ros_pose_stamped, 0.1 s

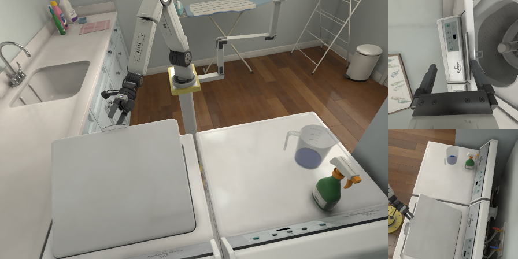R 522 -294 247, 83 -46 -33, -36 1 -93, 68. Camera 1185 -43 773, -71 4 -70, 15 98 -10
pose: {position: {x: 0.5219, y: -0.2938, z: 0.2468}, orientation: {x: -0.471, y: 0.664, z: -0.523, w: 0.252}}
gripper: {position: 0.0680}

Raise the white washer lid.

pose: {position: {x: 0.5577, y: -0.2935, z: 0.3032}, orientation: {x: -0.432, y: 0.638, z: -0.560, w: 0.304}}
